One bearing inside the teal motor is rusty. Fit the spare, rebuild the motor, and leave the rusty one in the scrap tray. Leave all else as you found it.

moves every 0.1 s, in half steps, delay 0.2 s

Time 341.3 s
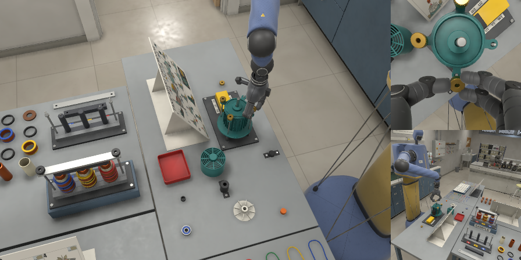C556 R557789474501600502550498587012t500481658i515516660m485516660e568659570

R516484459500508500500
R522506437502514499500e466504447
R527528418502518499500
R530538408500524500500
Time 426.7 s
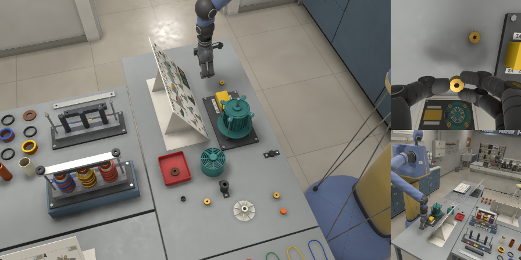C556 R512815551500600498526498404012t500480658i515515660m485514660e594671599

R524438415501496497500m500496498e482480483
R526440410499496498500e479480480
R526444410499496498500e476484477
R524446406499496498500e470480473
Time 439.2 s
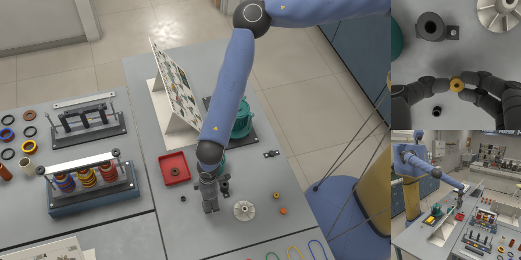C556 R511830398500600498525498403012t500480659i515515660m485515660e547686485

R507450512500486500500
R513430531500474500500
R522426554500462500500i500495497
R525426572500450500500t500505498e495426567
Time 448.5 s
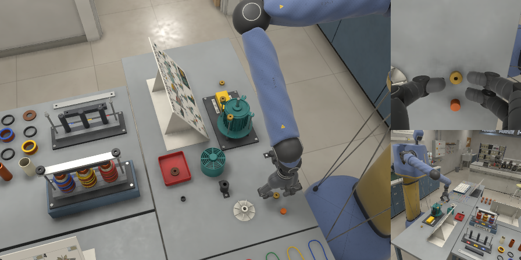C556 R579831403502600501597497525032t500472659i515526660m485527660e547690490

R502522499
R502512499
hold
hold
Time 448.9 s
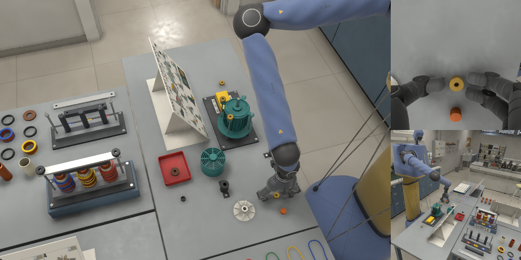C556 R579837403502600501597497525032t500472659i515526660m485527660e548694490

hold
Rt500504500i500495500m500495500
hold
Rt500504500i500495500m500495500
Rt500503500i500495500m500495500
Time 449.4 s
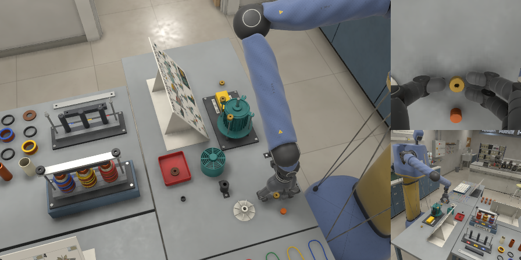C556 R579836403502600501597498525026t500475659i515523660m485523660e548694490

Rt500503500i500495500m500495500
Rt500503500i500495500m500495500
Rt500504500i500495500m500495500
Rt500504500i500495500m500495500
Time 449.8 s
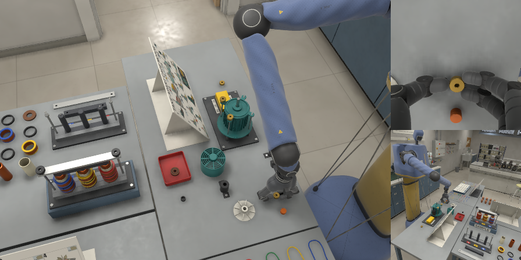C556 R579836403502600501597498525017t500478659i515518660m485518660e548694490

Rt500500499i500499500m500495500
Rt500501498i500499499m500499499
Rt500503497i500498498m500498498
Rm500499498
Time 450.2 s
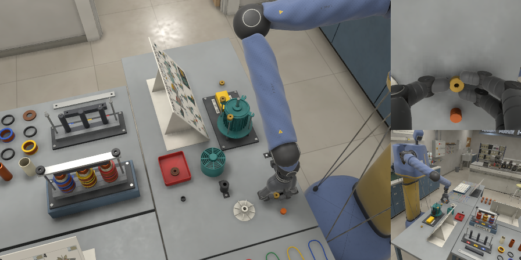C556 R579836403502600501597498525014t500479659i515516661m485515661e548694490

Rt500504499i500497499m500497499
Rm500497499
hold
hold
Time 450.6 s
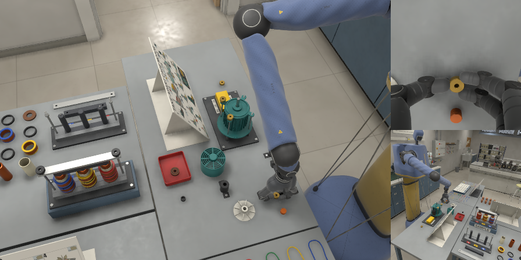C556 R579837403502600501597498525013t500480658i515515660m485515660e548694490

R502494499
R502488499
R502480499
R502476499
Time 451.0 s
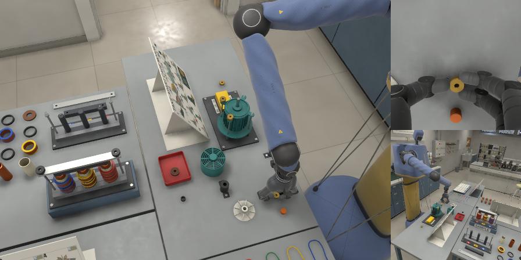C556 R579836403502600501597498525013t500480659i515515660m485515660e548693490

R501472497e496480502
R503474497e496480502
hold
R502494499
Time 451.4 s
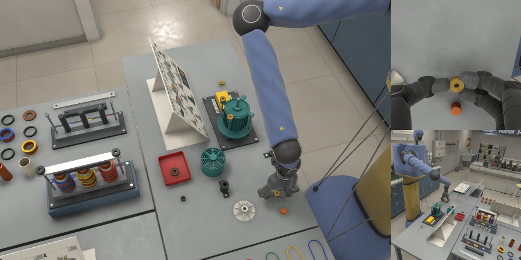C556 R579831403502600501597498525013t500480659i515515660m485515660e547690491

hold
R502496499
R504494500
R511480506500502500500
R519466520500508500500
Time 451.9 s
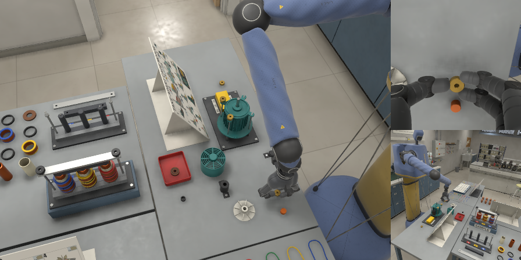C556 R579830403502600501597498525013t500480659i515515660m485515660e547689491

R535452544500518500500
R549448567500528500500
R550446581502538499500e501476582
R544444588502544499500t500504498i500496498m500496498e505472587
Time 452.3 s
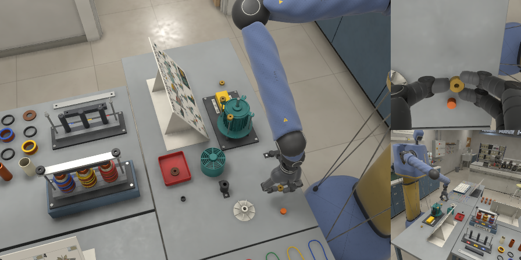C556 R584823410502600500599498516013t500480659i515515660m485515660e547685500

R534442590502546499500e508466598
R527442593502550499500
R515440595502554499500i500496498
R502440594502556499500
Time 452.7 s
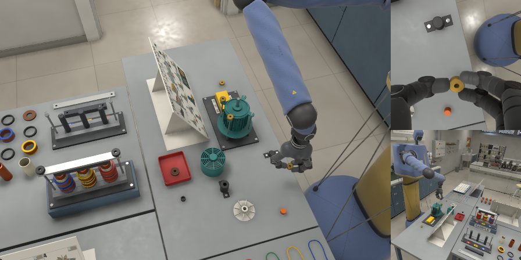C556 R592811429502600499599498484012t500480659i515515660m485515660e548679520

R486440594501556497500e539454629
R472442591501556497500e546448630
R455446585502554499500
R444448579502554499500
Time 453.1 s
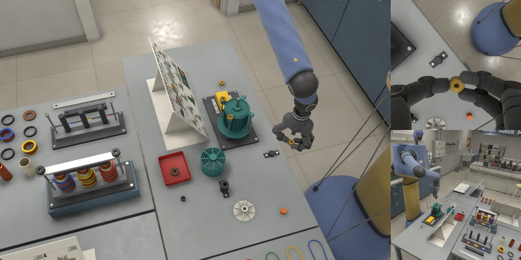C556 R591799449502600498585497447012t500480659i515515660m485515660e556670546

R428452572502552499500
R421460565502548499500
R410468556502542499500e546470570
R410476545503536501500
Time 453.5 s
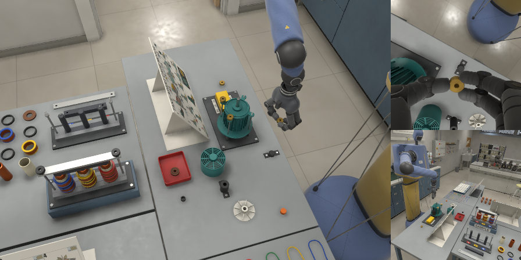C556 R578789465502600497558497419012t500480659i515515660m485515660e568663569

R420492532503528501500
R444508521503518501500
R467518509501510502500
R490524502
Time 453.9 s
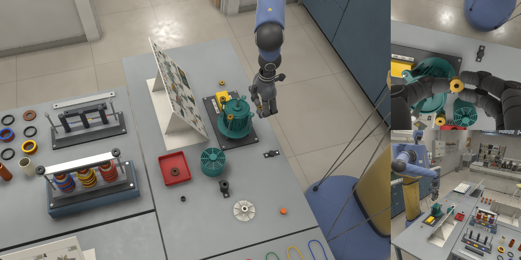C556 R560786474502600498537497407012t500480659i515515660m485515660e572660575

R502518499
hold
hold
hold
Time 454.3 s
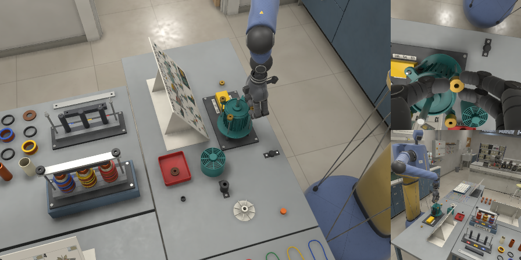C556 R557791476501600498534497406012t500480659i515515660m485515660e572662575

R502504495
R501514493
R502518495
R503514497
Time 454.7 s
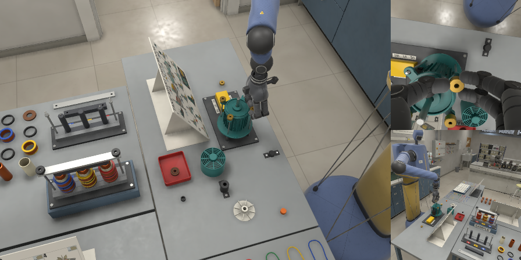C556 R557792475501600498534497406012t500480659i515515660m485515660e571663574

R504506498
hold
hold
R503498497500528500500e501502502
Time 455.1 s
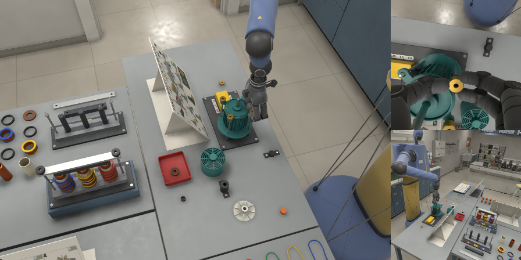C556 R557794475501600498534497406012t500479659i515514659m485514659e571665574

R503498497500560500500
R503496497501582502500
R506496498501592502500e503510507
R505498496500596500500
